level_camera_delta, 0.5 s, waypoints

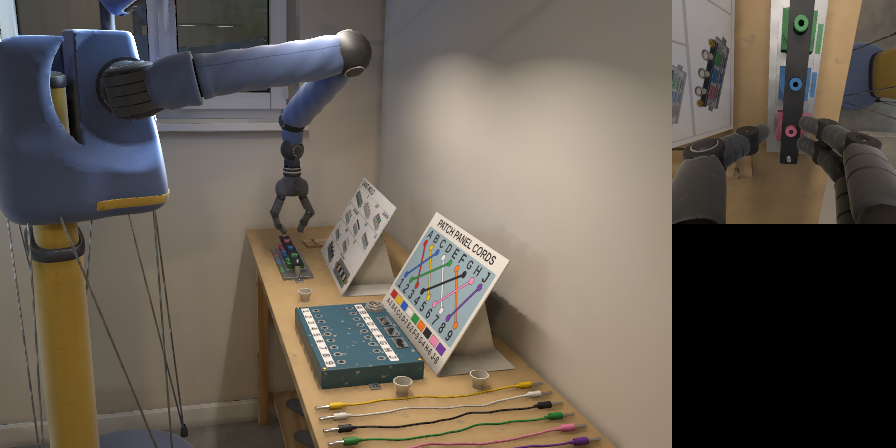R -138 598 2075, 0 100 -1, -97 -1 -23, 37, tips 0 -30 176, 15 29 178, -15 29 178. Base. Camera 1566, 1 27 96, 100 -2 0

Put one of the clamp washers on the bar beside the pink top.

R501500503501500499510t500490503i500511503m500511503
